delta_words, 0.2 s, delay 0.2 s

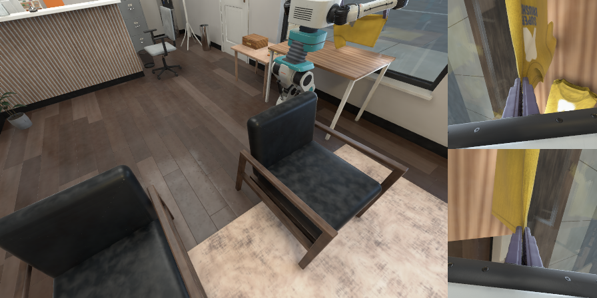R 1289 429 1835, 45 85 28, 71 -53 46, 4. L 1077 429 2159, 45 85 28, -71 53 -47, 4. Base. Camera 752, -5 72 69, 100 7 0

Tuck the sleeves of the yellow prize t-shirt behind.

R left 32 down 28 near 18 tipaway 0 close 2 L left 32 down 28 near 18 tipaway 0 close 2 B500500500
